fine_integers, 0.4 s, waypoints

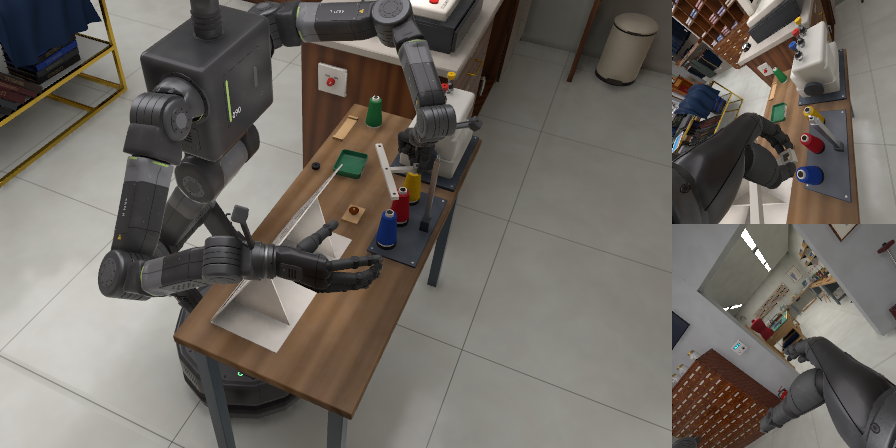R 502 -353 487, 46 88 -7, 89 -46 6, 96, tips 15 -12 123, 21 106 124, 4 106 125, -13 107 122, -28 104 102. L 475 137 287, 2 -5 -100, 57 -82 5, 17, tips 15 -29 124, 24 -60 126, 6 -62 125, -10 -38 59, -21 -39 53. Base. Camera 748 -1006 1240, -28 64 -71, 91 42 3
50241,-35325,48673,-16027,-10414,-15503,9600,1494,-1204,12306,2111,10565,12424,395,10633,12532,-1255,10669,12163,-2815,10436,10223,47548,13689,28727,29465,9269,56,1668,1469,-2937,12422,2381,-6035,12577,596,-6173,12482,-1000,-3791,5855,-2110,-3929,5259,0,0,0

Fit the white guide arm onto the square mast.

50264,-35326,48618,-16030,-10412,-15506,9600,1492,-1200,12307,2113,10562,12425,393,10631,12533,-1256,10666,12164,-2815,10434,10224,49956,18838,32141,31185,2501,357,169,1728,-4954,11749,2211,-5015,12275,541,-5326,12123,-1031,-3778,5855,-2044,-3939,5242,-13,12,1
